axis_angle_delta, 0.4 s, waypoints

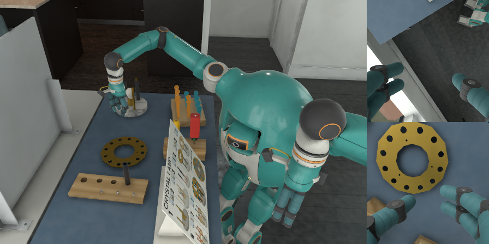R 397 -465 213, 0 -3 -100, 7 -100 3, 30, tips 0 -24 145, 12 23 146, -12 24 146. L 399 356 413, 1 0 -100, -96 -28 -1, 60, tips 0 39 145, 12 -38 146, -12 -38 146. Base. Camera 829 515 933, -50 -62 -60, -79 62 2

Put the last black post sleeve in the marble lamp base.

right position: 6.3 13.0 -0.8; rotation: 0.29 0.07 0.95 3.6; gripper: 3.0; thumb: 0.0 0.1 0.0; index: 0.0 0.0 0.0; middle: 0.0 -0.1 0.0
left position: 0.0 0.0 0.0; gripper: 6.0; thumb: 0.0 0.0 0.0; index: 0.0 0.0 0.0; middle: 0.0 0.0 0.0
base: 0.0 0.0 0.0
